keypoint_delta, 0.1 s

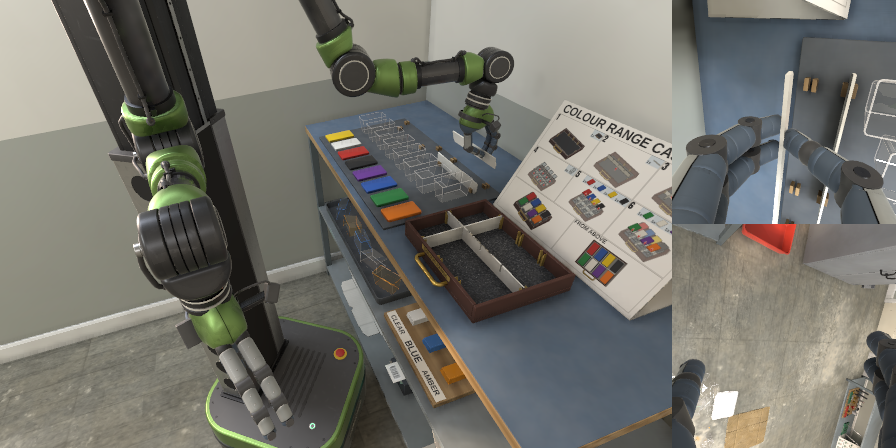R -140 469 262, 33 83 -45, 50 -56 -67, 126, tips 0 -75 146, 12 74 147, -12 74 147. L 365 533 987, 33 94 10, -89 34 -29, 0, tips 0 7 145, 12 -8 147, -12 -8 147. Base. Camera 643, -5 60 79, 100 9 0

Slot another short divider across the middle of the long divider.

R500500500i500500500m500500500 L497491498507497503507495503t500485492i500513495m500513494 B500500500
